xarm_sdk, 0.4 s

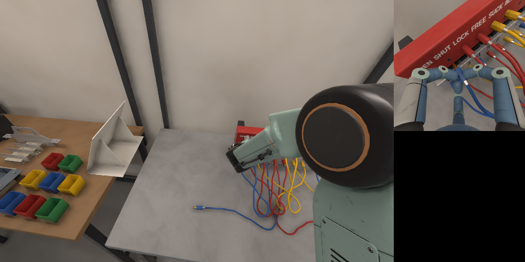R 580 42 1026, 74 -36 -57, -67 -41 -61, 12, tips 0 -12 130, 15 8 132, -14 5 131. Base. Camera 53 222 1565, 75 11 -66, 14 -99 0
arm.set_servo_cartesian([580.0, 41.6, 1026.4, -132.9, -33.0, -89.0])
arm.set_gripper_position(73)
arm.move_thumb(0.0, -11.6, 130.3)
arm.move_index(14.5, 7.6, 131.9)
arm.move_middle(-13.5, 4.9, 131.4)
base.move(0.0, 0.0, 0.0)

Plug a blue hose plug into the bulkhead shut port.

arm.set_servo_cartesian([587.5, 44.0, 1031.9, -132.9, -33.1, -88.9])
arm.set_gripper_position(1)
arm.move_thumb(0.0, -11.0, 130.2)
arm.move_index(3.7, 2.4, 124.0)
arm.move_middle(-1.0, 6.6, 124.8)
